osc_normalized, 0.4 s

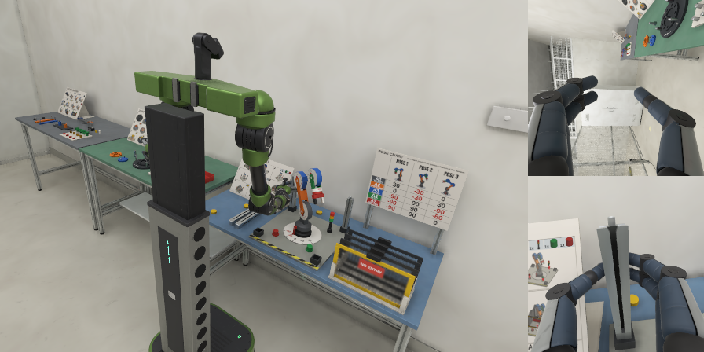R 735 -53 981, 100 -5 0, -5 -100 0, 22, tips 0 -19 144, 12 20 146, -12 20 146. L 181 661 1175, 22 97 -7, -2 -7 -100, 49, tips 0 34 146, 12 -33 146, -12 -32 146. Base. Camera -854 -928 1842, 75 52 -41, 59 -80 6

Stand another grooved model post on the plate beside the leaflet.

[-0.006, -0.005, -0.060, 0.000, 0.000, 0.000, 0.89, 0.000, -0.001, 0.006, 0.000, 0.000, 0.000, 0.000, 0.000, 0.000, 0.000, 0.000, 0.000, 0.000, 0.000, 0.000, 0.22, 0.000, 0.000, 0.000, 0.000, 0.000, 0.000, 0.000, 0.000, 0.000, 0.000, 0.000, 0.000]
